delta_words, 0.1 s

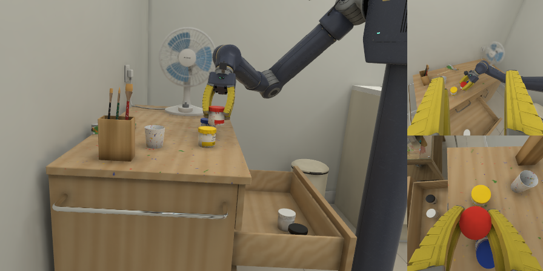R 52 190 1069, -13 79 -60, -98 0 21, 47. L 287 -188 931, -73 25 63, 57 -29 77, 110. Camera 1060, 1 24 97, 100 -5 0

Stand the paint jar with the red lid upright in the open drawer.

R right 7 up 4 tipaway 0 close 9 L right 0
